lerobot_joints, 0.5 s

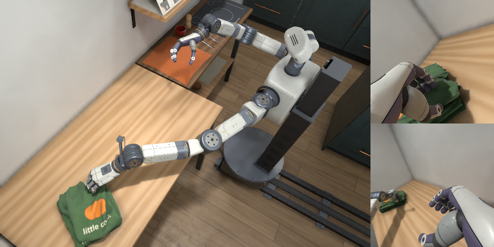R joints 101 -19 -57 59 -93 53 -122, 444 371 1112, -44 69 -57, 79 60 12, 57, tips 15 10 125, 21 82 125, 4 83 125, -12 83 122, -28 85 109. L joints 91 83 -70 29 62 -45 11, 379 969 876, 14 28 -95, -42 -85 -32, 33, tips 15 -23 125, 21 -71 126, 4 -71 125, -13 -72 121, -27 -73 109. Torso joints 467. Base. Camera -101 1078 1917, 32 -46 -83, -76 -65 7
{"right_j1.pos": 100.9, "right_j2.pos": -18.7, "right_j3.pos": -57.0, "right_j4.pos": 58.6, "right_j5.pos": -92.6, "right_j6.pos": 53.2, "right_j7.pos": -122.1, "right_grip.pos": 60, "right_thumb_x.pos": 15.0, "right_thumb_y.pos": 10.1, "right_thumb_z.pos": 124.7, "right_index_x.pos": 21.5, "right_index_y.pos": 82.3, "right_index_z.pos": 125.4, "right_middle_x.pos": 3.6, "right_middle_y.pos": 82.8, "right_middle_z.pos": 125.0, "right_ring_x.pos": -12.3, "right_ring_y.pos": 83.0, "right_ring_z.pos": 121.8, "right_little_x.pos": -27.7, "right_little_y.pos": 85.4, "right_little_z.pos": 109.0, "left_j1.pos": 91.4, "left_j2.pos": 82.9, "left_j3.pos": -69.9, "left_j4.pos": 29.0, "left_j5.pos": 61.7, "left_j6.pos": -45.4, "left_j7.pos": 11.4, "left_grip.pos": 35, "left_thumb_x.pos": 14.6, "left_thumb_y.pos": -22.8, "left_thumb_z.pos": 124.6, "left_index_x.pos": 20.8, "left_index_y.pos": -71.2, "left_index_z.pos": 125.7, "left_middle_x.pos": 4.2, "left_middle_y.pos": -71.3, "left_middle_z.pos": 125.2, "left_ring_x.pos": -12.6, "left_ring_y.pos": -71.7, "left_ring_z.pos": 121.3, "left_little_x.pos": -27.1, "left_little_y.pos": -72.9, "left_little_z.pos": 108.7, "t1.pos": 467.3, "forward.pos": 0.0, "left.pos": 0.0, "turn_left.pos": 0.0}

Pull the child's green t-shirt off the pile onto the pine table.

{"right_j1.pos": 100.9, "right_j2.pos": -18.7, "right_j3.pos": -56.9, "right_j4.pos": 58.6, "right_j5.pos": -92.6, "right_j6.pos": 53.2, "right_j7.pos": -122.1, "right_grip.pos": 60, "right_thumb_x.pos": 15.2, "right_thumb_y.pos": 10.4, "right_thumb_z.pos": 124.8, "right_index_x.pos": 21.5, "right_index_y.pos": 82.4, "right_index_z.pos": 125.4, "right_middle_x.pos": 3.5, "right_middle_y.pos": 82.8, "right_middle_z.pos": 124.9, "right_ring_x.pos": -12.3, "right_ring_y.pos": 83.1, "right_ring_z.pos": 121.8, "right_little_x.pos": -27.7, "right_little_y.pos": 85.6, "right_little_z.pos": 109.0, "left_j1.pos": 89.9, "left_j2.pos": 82.5, "left_j3.pos": -69.9, "left_j4.pos": 28.0, "left_j5.pos": 63.3, "left_j6.pos": -44.7, "left_j7.pos": 11.1, "left_grip.pos": 35, "left_thumb_x.pos": 14.8, "left_thumb_y.pos": -22.6, "left_thumb_z.pos": 124.7, "left_index_x.pos": 20.8, "left_index_y.pos": -71.2, "left_index_z.pos": 125.7, "left_middle_x.pos": 4.3, "left_middle_y.pos": -71.4, "left_middle_z.pos": 125.1, "left_ring_x.pos": -12.5, "left_ring_y.pos": -71.8, "left_ring_z.pos": 121.3, "left_little_x.pos": -27.0, "left_little_y.pos": -73.1, "left_little_z.pos": 108.7, "t1.pos": 467.3, "forward.pos": 0.0, "left.pos": 0.0, "turn_left.pos": 0.0}
